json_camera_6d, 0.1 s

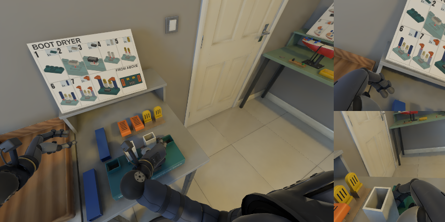R -71 144 593, -35 -4 94, 89 -34 32, 47, tips 16 18 125, 21 80 126, 4 81 126, -10 40 66, -21 39 59. L -370 103 522, 49 -8 87, 80 43 -42, 45, tips 15 -17 124, 23 -77 126, 6 -77 125, -10 -40 66, -22 -39 60. Base. Camera 640, 0 -69 -73
{"right": {"position": [-0.071, 0.144, 0.593], "rotation": [-0.304, -0.940, -0.154, 0.886, -0.339, 0.316], "gripper": 0.047, "thumb": [0.016, 0.018, 0.125], "index": [0.021, 0.080, 0.126], "middle": [0.004, 0.081, 0.126], "ring": [-0.010, 0.040, 0.066], "little": [-0.021, 0.039, 0.059]}, "left": {"position": [-0.370, 0.103, 0.522], "rotation": [0.341, -0.898, -0.280, 0.800, 0.433, -0.415], "gripper": 0.045, "thumb": [0.015, -0.017, 0.124], "index": [0.023, -0.077, 0.126], "middle": [0.006, -0.077, 0.125], "ring": [-0.010, -0.040, 0.066], "little": [-0.022, -0.039, 0.060]}, "base": [0.000, 0.000, 0.000]}

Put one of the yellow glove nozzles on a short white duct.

{"right": {"position": [-0.066, 0.145, 0.581], "rotation": [-0.305, -0.940, -0.154, 0.886, -0.339, 0.316], "gripper": 0.057, "thumb": [0.016, 0.011, 0.125], "index": [0.023, 0.083, 0.126], "middle": [0.006, 0.083, 0.126], "ring": [-0.010, 0.040, 0.065], "little": [-0.021, 0.039, 0.059]}, "left": {"position": [-0.370, 0.103, 0.521], "rotation": [0.341, -0.898, -0.280, 0.800, 0.433, -0.415], "gripper": 0.046, "thumb": [0.015, -0.016, 0.124], "index": [0.023, -0.077, 0.126], "middle": [0.006, -0.077, 0.125], "ring": [-0.010, -0.040, 0.066], "little": [-0.021, -0.039, 0.060]}, "base": [0.000, 0.000, 0.000]}
